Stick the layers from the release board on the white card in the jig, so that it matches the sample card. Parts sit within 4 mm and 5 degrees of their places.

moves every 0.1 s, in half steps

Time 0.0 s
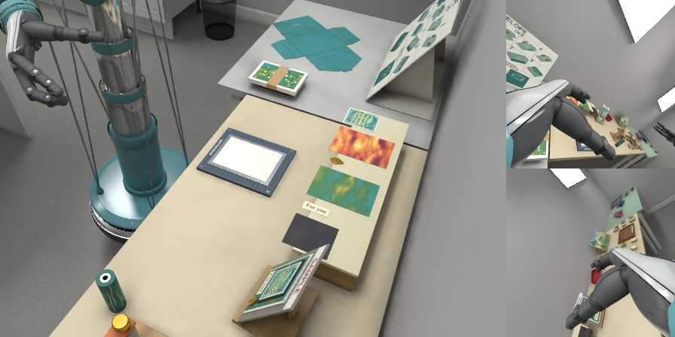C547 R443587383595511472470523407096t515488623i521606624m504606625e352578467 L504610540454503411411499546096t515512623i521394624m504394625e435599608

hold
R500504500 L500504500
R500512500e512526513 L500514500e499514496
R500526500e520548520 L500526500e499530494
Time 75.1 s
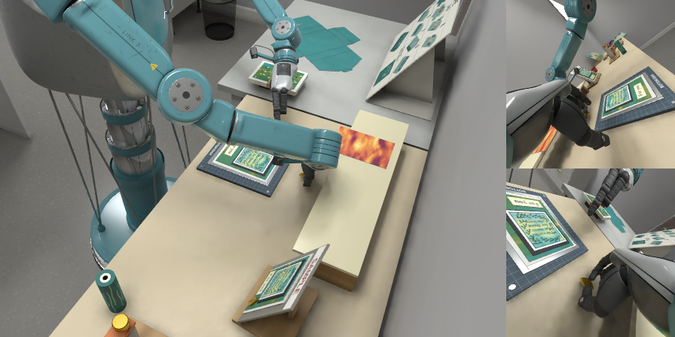C547 R544688422500600500519500598007t518531607i519561608m507545563e477614399 L525671459499592461504539592044t515493625i515410626m506457574e495615558

R488448510505506503500 L467468573506506501500t500488500i500510500
R481452521513514509500 L468468569506506501500t500490500i500512500e501464576
R479464531522524515500 L472472558506506501500t500491500i500511500e498466561
R478480538531534521500 L481480541t500492500i500512500e498476540
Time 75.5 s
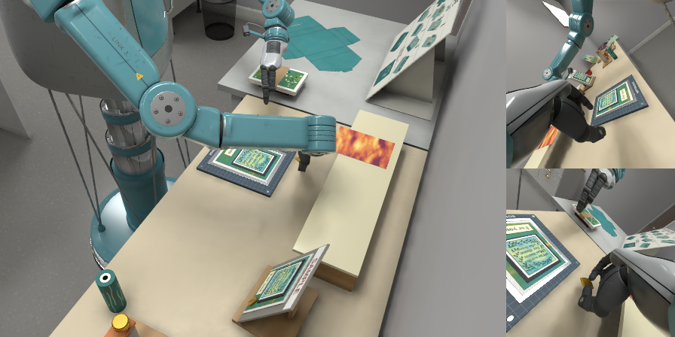C547 R540678426495600508529494595007t518531607i519561608m507545563e471616392 L518665473497594465508535593024t515480625i515425626m506457574e495608574

R477490540534538523500e469520490 L489490524502504500500t500491500i500512500
R477496540534540525500 L496496511t500499499i500504499
R477496540534540525500 Lt501494498i501508498m500500498
R477498544534540525500 L500500500t500497500i500503500m500499500
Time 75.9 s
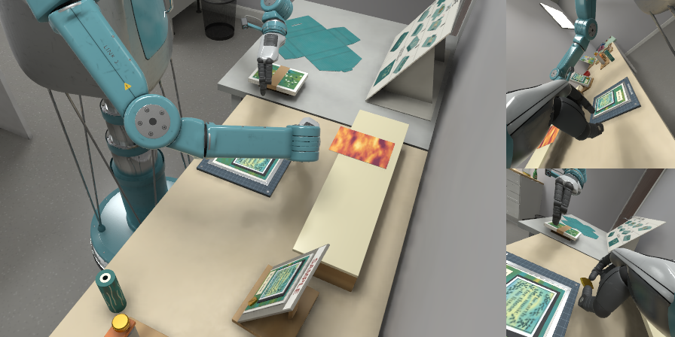C547 R535676436483592535557480580007t518531607i519561608m507545563e463621390 L517664476497594466509534594013t515473624i516435625m506457574e494606577

R475498544534540523500 Lt500498500i500502500
R475498542536540524500 Lt500497499i500504499m500500499
R473500541534540523500 Lt500499500i499500500m500500501
R475500544534540523500 Lt500498500i500502500m500501500
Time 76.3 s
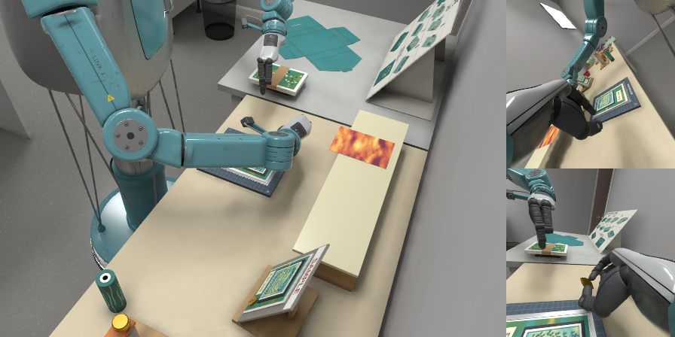C547 R530675446482577561581476553007t518531607i519561608m507545563e452629390 L517664476497594466509534594007t516469623i516439624m506456573e494606577

R472498545534540523500 Lt499501501i499498501m500500501
R472500547534538525500 Lt499499500i500501500
R472502549534538525500 Lt500495499i501506499m500500498
R469506551534538523500 Lt500500501i500499500m500500501
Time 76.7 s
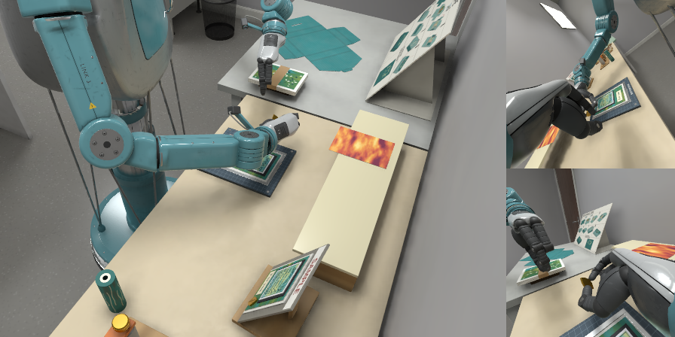C547 R524674457491557582596483523007t518531607i519561608m507545563e439635393 L517664476497594466509534594006t515469624i516439625m506456573e494606577

R469510553532538521500 Lt500501501m500500501
R468512557527534520500e447522532
R470514555523528517500e457518532 Lt500501500
R477514544518520512500
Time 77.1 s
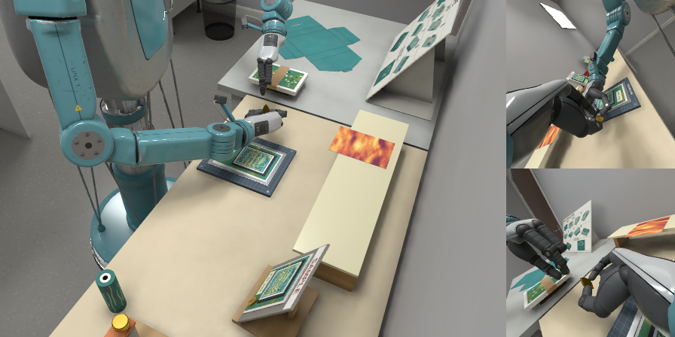C547 R519675467504540591600495498007t518531607i519561608m507545563e428640400 L517664476497594466509534594007t515469625i515437625m506456574e494606577

R483510531511512506500
R493504515505506503500
hold
hold
